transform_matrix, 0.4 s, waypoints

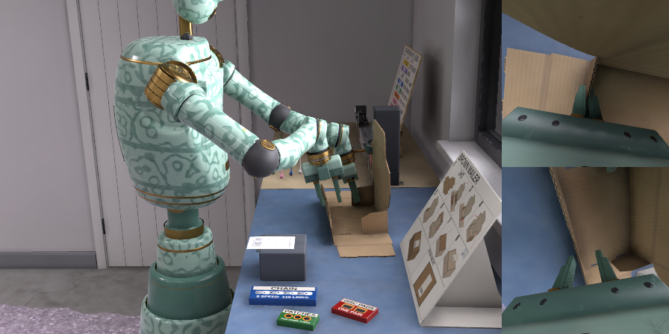R 458 -85 83, 23 3 -97, 97 8 23, 38. L 537 84 31, 28 2 -96, 7 -100 0, 2. Base. Camera 482 -1861 702, -13 95 -28, 99 13 -4
right matrix: -0.090 0.970 0.226 0.458 0.996 0.085 0.034 -0.085 0.014 0.228 -0.973 0.083; gripper: 0.038
left matrix: 0.956 0.069 0.285 0.537 0.066 -0.998 0.022 0.084 0.285 -0.002 -0.958 0.031; gripper: 0.002
base: 0.000 0.000 0.000

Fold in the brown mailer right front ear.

right matrix: -0.094 0.995 0.046 0.408 0.987 0.087 0.137 -0.161 0.132 0.058 -0.990 0.100; gripper: 0.049
left matrix: 0.962 0.056 0.269 0.534 0.052 -0.998 0.021 0.084 0.270 -0.006 -0.963 0.019; gripper: 0.000
